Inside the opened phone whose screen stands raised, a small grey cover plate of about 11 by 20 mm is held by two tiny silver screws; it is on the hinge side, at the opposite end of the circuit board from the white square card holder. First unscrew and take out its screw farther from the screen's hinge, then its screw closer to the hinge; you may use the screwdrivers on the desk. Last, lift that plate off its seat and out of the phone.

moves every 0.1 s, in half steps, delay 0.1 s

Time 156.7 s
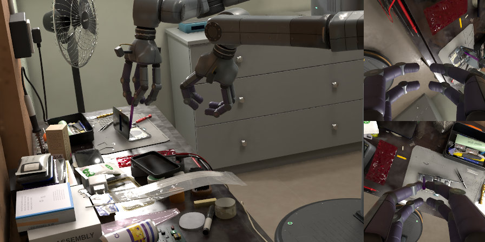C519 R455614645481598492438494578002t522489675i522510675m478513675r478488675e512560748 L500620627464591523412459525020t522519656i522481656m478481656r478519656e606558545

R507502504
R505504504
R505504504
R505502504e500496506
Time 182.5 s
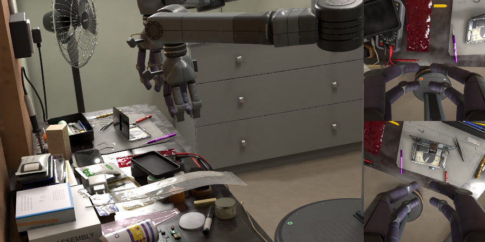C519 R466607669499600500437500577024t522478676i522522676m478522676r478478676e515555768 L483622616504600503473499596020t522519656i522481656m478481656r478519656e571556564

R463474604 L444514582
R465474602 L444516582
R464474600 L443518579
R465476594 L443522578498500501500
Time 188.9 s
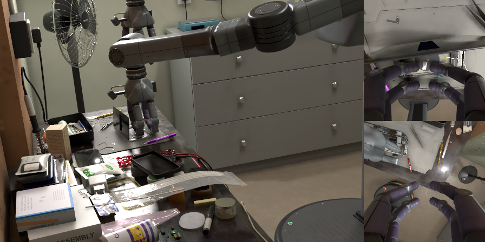C519 R454598705500600500437500577024t522478676i522522676m478522676r478478676e523551786 L455644654504600502472499596019t522519656i522481655m478481656r478519656e547563606

Li500500501
hold
Lt500496501i500503501m500504500r500497500
Lt500495500i500505500m500505500r500495500
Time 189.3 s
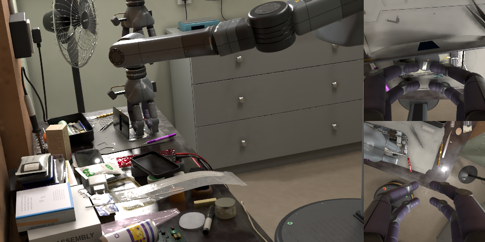C519 R454598705500600500437500577024t522478676i522522676m478522676r478478676e523551786 L455644654504600502472499596019t522519656i522481656m478481656r478519656e547563606

Lt500495500i500505500m500505500r500495500
Lt500496500i500505500m500505500r500495500
Li500505500m500505500r500495500
Lt500497500i500505500m500505500r500495500
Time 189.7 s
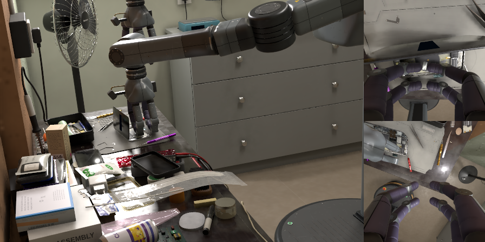C519 R454598705500600500437500577024t522478676i522522676m478522676r478478676e523551786 L455644654504600502472499596007t522513656i522487656m478487656r478513656e547563606

Lt500497500i500505500m500505500r500495500
Lt500496501i500505501m500505500r500495500
L501502498i500504501
Lt500501500i500500499m500502499r500498499
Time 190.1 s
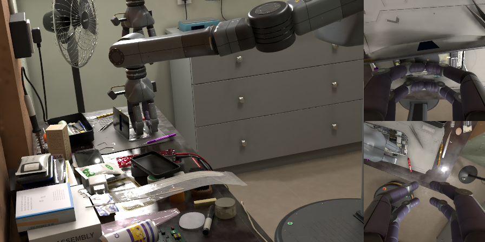C519 R454598705500600500437500577024t522478676i522522676m478522676r478478676e523551786 L455644654504600502472499596000t522509656i522492656m478492657r478508657e547562606

R500500500 Lt500499498i500502498m500504497r500496497
Lt500497497i500505497m500507496r500493496
hold
hold
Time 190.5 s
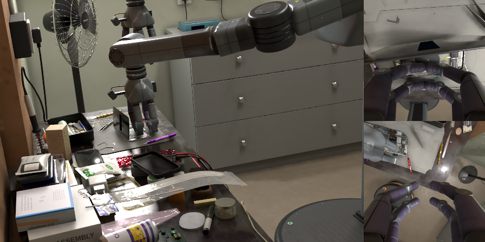C519 R454598705500600500437500577024t522478676i522522676m478522676r478478676e523551786 L455644654504600502472499596000t522509655i522494654m478493656r478508656e547563606

Lt500497499
hold
hold
hold
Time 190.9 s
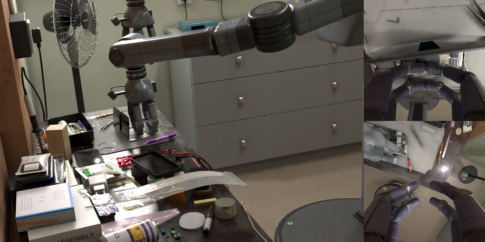C519 R454598705500600500437500577024t522478676i522522676m478522676r478478676e523551786 L455644654504600502472499596000t522509655i522494655m478493656r478508656e547563606

hold
hold
hold
hold
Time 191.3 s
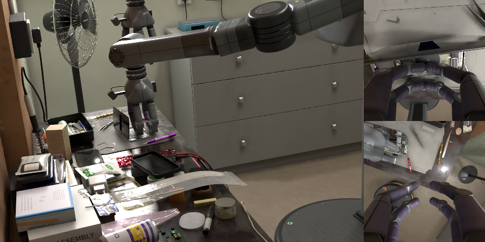C519 R454598705500600500437500577024t522478676i522522676m478522676r478478676e523551786 L455644654504600502472499596000t522509655i522494655m478493656r478508656e547563606

hold
hold
hold
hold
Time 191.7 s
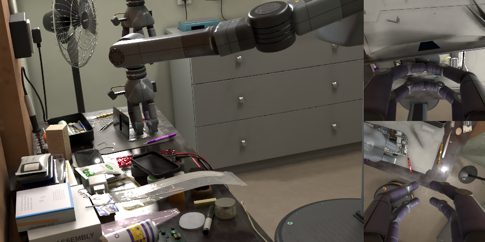C519 R454598705500600500437500577024t522478676i522522676m478522676r478478676e523551786 L455644654504600502472499596000t522509655i522494655m478493656r478508656e547563606

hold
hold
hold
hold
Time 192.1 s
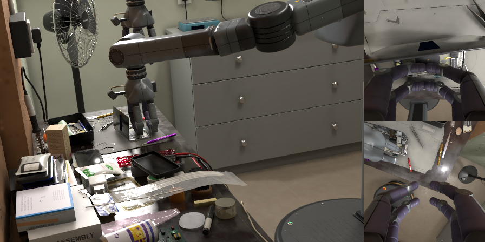C519 R454598705500600500437500577024t522478676i522522676m478522676r478478676e523551786 L455644654504600502472499596000t522509655i522494655m478493656r478508656e547563606

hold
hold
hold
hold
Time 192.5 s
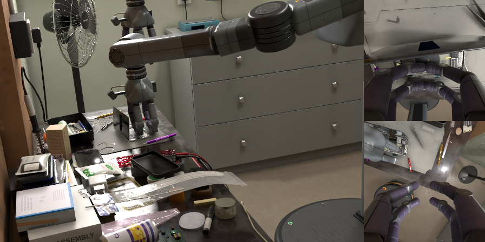C519 R454598705500600500437500577024t522478676i522522676m478522676r478478676e523551786 L455644654504600502472499596000t522509655i522494655m478493656r478508656e547563606

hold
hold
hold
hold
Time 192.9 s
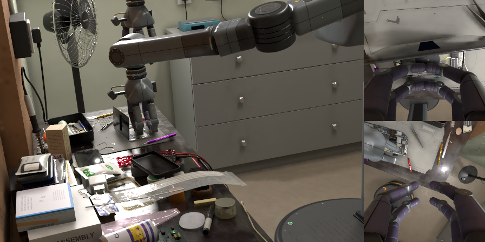C519 R454598705500600500437500577024t522478676i522522676m478522676r478478676e523551786 L455644654504600502472499596000t522509655i522494655m478493656r478508656e547563606

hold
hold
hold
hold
